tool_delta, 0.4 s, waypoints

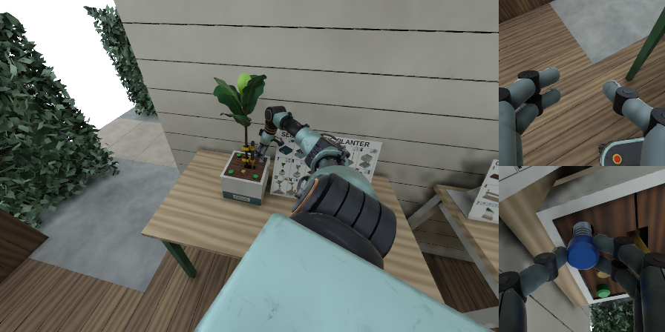R 66 588 716, -19 98 9, -50 -2 -86, 22, tips 0 -21 145, 12 18 146, -12 18 146. L -349 647 -137, -60 63 49, 69 11 71, 42, tips 0 30 146, 12 -29 147, -12 -29 146. Base. Head -56 43. Camera 1601, 0 69 73, 100 0 0

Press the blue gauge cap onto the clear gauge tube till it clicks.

R504500516500501500484t500522491i500484494m500482494 L501501500500500500501t500500500i500500500m500500500 B500500500
